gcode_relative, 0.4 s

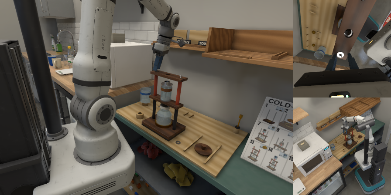R 417 209 346, -14 16 -98, -76 -65 0, 35. Base. Camera -2 -472 520, 43 81 -40, 89 -46 4

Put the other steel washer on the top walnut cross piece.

G91 G1 X-18.4 Y-77.5 Z9.6 A0.4 B0.3 C-0.7 S35.2
